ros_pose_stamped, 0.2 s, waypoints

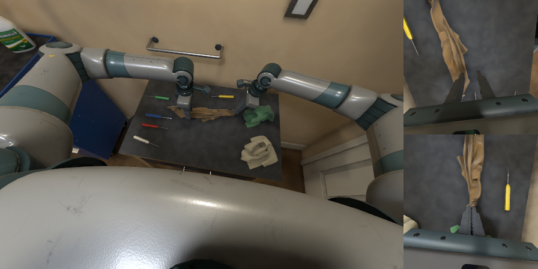R 569 -104 812, 0 26 -97, 100 0 0, 2. L 501 133 844, 0 0 -100, -100 0 0, 35. Base. Camera 115 10 1470, 41 6 -91, 15 -99 0
right_pose: {position: {x: 0.5694, y: -0.1040, z: 0.8118}, orientation: {x: -0.702, y: -0.700, z: -0.093, w: 0.093}}
right_gripper: {position: 0.0020}
left_pose: {position: {x: 0.5010, y: 0.1332, z: 0.8437}, orientation: {x: -0.707, y: 0.707, z: 0.000, w: 0.002}}
left_gripper: {position: 0.0350}
base: {forward: 0.0000, left: 0.0000, turn_left: 0.000}

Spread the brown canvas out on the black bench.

right_pose: {position: {x: 0.5696, y: -0.1042, z: 0.8116}, orientation: {x: -0.702, y: -0.700, z: -0.093, w: 0.093}}
right_gripper: {position: 0.0035}
left_pose: {position: {x: 0.5076, y: 0.0909, z: 0.8240}, orientation: {x: -0.742, y: 0.671, z: -0.001, w: 0.000}}
left_gripper: {position: 0.0306}
base: {forward: 0.0001, left: 0.0000, turn_left: 0.000}
